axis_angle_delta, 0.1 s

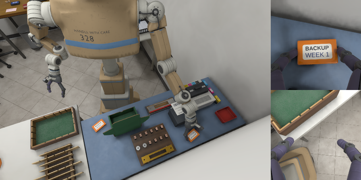R 211 -362 118, 49 -21 -84, -39 -92 0, 92, tips 0 -55 146, 0 54 147. L 499 546 17, 42 28 -86, 55 -83 0, 79, tips 0 51 146, 0 -45 146. Base. Camera 709 163 941, -52 2 -85, 4 100 0

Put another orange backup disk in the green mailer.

right position: 0.0 0.0 0.0; gripper: 9.1; thumb: 0.0 0.0 0.0
left position: 0.0 -0.1 0.3; gripper: 6.4; thumb: 0.0 -1.6 -0.1; index: 0.0 2.2 -0.3
base: 0.0 0.0 0.0
